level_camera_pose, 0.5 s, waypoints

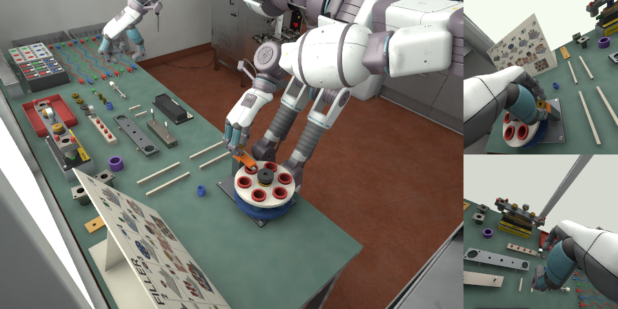R -340 465 972, 0 100 0, -92 0 -40, 26, tips 24 26 134, 25 90 136, 9 54 93. L 41 577 687, -1 100 -5, 55 5 84, 19, tips 21 -38 153, 34 -78 154, 9 -77 154. Base. Camera 710, 2 67 75, 100 -3 0
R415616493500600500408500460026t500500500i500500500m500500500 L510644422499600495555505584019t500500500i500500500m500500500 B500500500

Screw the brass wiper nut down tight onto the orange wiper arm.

Ri500500499 L510644421495600498598505522004t501490497i499505499m500504498
